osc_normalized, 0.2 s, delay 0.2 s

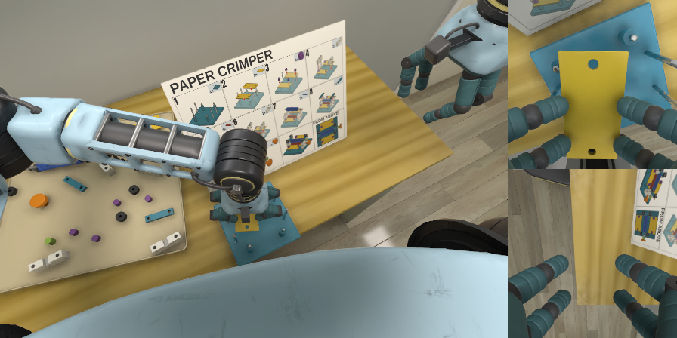R 323 -343 305, 0 0 -100, 97 24 0, 40, tips 19 -28 131, 19 28 131, -19 28 131, -19 -28 132. L 270 -34 92, 0 0 -100, -16 -99 0, 34, tips 19 25 111, 19 -25 111, -19 -25 111, -19 25 111. Base. Head -13 63. Camera 114 -16 602, 44 -10 -89, -22 -98 0

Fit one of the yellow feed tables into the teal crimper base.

[0.000, 0.000, 0.000, 0.000, 0.000, 0.000, 0.29, 0.000, 0.000, 0.000, 0.000, 0.000, 0.000, 0.000, 0.000, 0.000, 0.000, 0.000, 0.000, 0.021, -0.019, 0.001, -0.007, 0.004, -0.396, 0.65, 0.000, 0.000, 0.000, 0.000, 0.000, 0.000, 0.000, 0.000, 0.000, 0.000, 0.000, 0.000, 0.000, 0.000, 0.000, 0.000, 0.000]
